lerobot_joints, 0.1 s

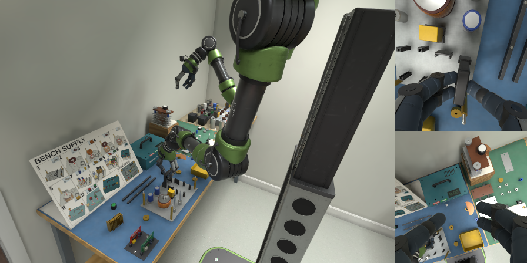R joints 17 12 128 48 -110 110, 534 -267 1243, 37 -4 -93, -26 -96 -6, 42, tips 0 -30 145, 12 29 147, -12 29 146. L joints -37 3 79 -28 -55 -129, 447 -14 880, -6 -1 -100, 100 4 -6, 10, tips 0 14 145, 12 -12 146, -12 -13 146. Torso joints 828. Base. Camera -1 706 1556, 35 -82 -46, -89 -44 9
{"right_j1.pos": 16.6, "right_j2.pos": 11.9, "right_j3.pos": 127.6, "right_j4.pos": 47.6, "right_j5.pos": -109.8, "right_j6.pos": 109.9, "right_grip.pos": 33, "right_thumb_x.pos": 0.0, "right_thumb_y.pos": -29.9, "right_thumb_z.pos": 145.3, "right_index_x.pos": 11.5, "right_index_y.pos": 29.0, "right_index_z.pos": 146.9, "right_middle_x.pos": -11.5, "right_middle_y.pos": 28.8, "right_middle_z.pos": 146.3, "left_j1.pos": -37.4, "left_j2.pos": 2.5, "left_j3.pos": 78.7, "left_j4.pos": -27.6, "left_j5.pos": -54.5, "left_j6.pos": -129.3, "left_grip.pos": 8, "left_thumb_x.pos": 0.0, "left_thumb_y.pos": 14.0, "left_thumb_z.pos": 144.5, "left_index_x.pos": 11.5, "left_index_y.pos": -12.1, "left_index_z.pos": 146.5, "left_middle_x.pos": -11.5, "left_middle_y.pos": -13.3, "left_middle_z.pos": 146.0, "t1.pos": 827.7, "forward.pos": 0.0, "left.pos": 0.0, "turn_left.pos": 0.0}

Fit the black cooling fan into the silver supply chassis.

{"right_j1.pos": 16.6, "right_j2.pos": 12.0, "right_j3.pos": 127.5, "right_j4.pos": 47.6, "right_j5.pos": -109.8, "right_j6.pos": 109.9, "right_grip.pos": 33, "right_thumb_x.pos": 0.0, "right_thumb_y.pos": -30.1, "right_thumb_z.pos": 145.3, "right_index_x.pos": 11.5, "right_index_y.pos": 28.7, "right_index_z.pos": 146.9, "right_middle_x.pos": -11.5, "right_middle_y.pos": 28.6, "right_middle_z.pos": 146.2, "left_j1.pos": -37.4, "left_j2.pos": 3.0, "left_j3.pos": 76.5, "left_j4.pos": -28.2, "left_j5.pos": -53.0, "left_j6.pos": -128.3, "left_grip.pos": 0, "left_thumb_x.pos": 0.0, "left_thumb_y.pos": 0.8, "left_thumb_z.pos": 139.4, "left_index_x.pos": 11.5, "left_index_y.pos": 0.3, "left_index_z.pos": 140.8, "left_middle_x.pos": -11.5, "left_middle_y.pos": -1.5, "left_middle_z.pos": 141.1, "t1.pos": 827.7, "forward.pos": -0.1, "left.pos": 0.1, "turn_left.pos": 0.0}
